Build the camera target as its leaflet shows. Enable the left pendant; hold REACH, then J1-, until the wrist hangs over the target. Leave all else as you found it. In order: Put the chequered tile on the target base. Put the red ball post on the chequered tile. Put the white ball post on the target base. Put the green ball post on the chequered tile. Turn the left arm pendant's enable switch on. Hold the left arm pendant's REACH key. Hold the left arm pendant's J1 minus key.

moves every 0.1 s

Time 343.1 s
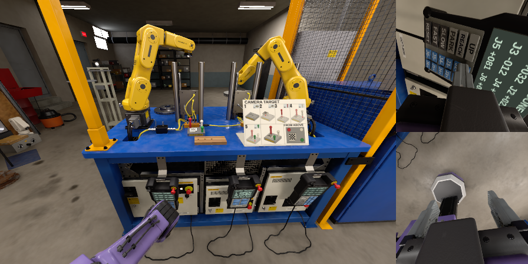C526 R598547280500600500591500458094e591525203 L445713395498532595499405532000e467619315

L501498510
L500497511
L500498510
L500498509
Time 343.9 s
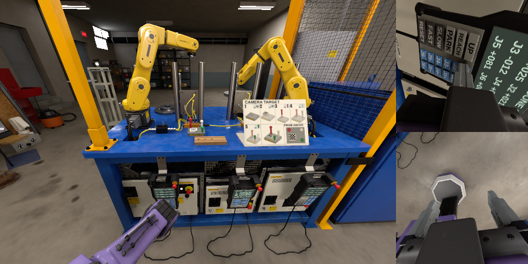C526 R598547280500600501591500458094e591525203 L445712399498532595499405532000e465619315

hold
hold
hold
hold
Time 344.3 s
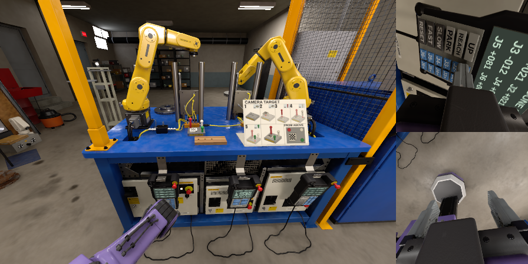C526 R598547280500600500591500458094e591525203 L445712399498532595499405532000e465619315

hold
hold
hold
hold
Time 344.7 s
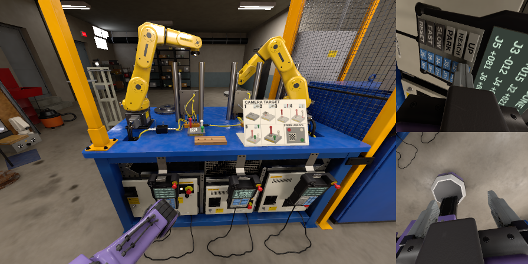C526 R598547280500600500591500458094e591525203 L445712399498532595499405532000e465619315

hold
hold
hold
hold
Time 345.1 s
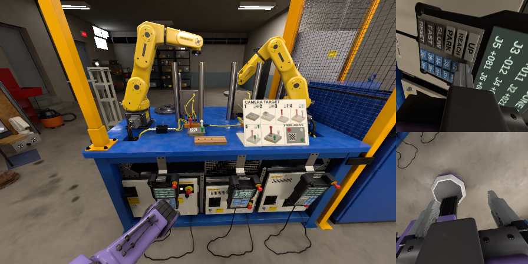C526 R598547280500600500591500458094e591525203 L445712399498532595499405532000e465619315

hold
hold
hold
hold
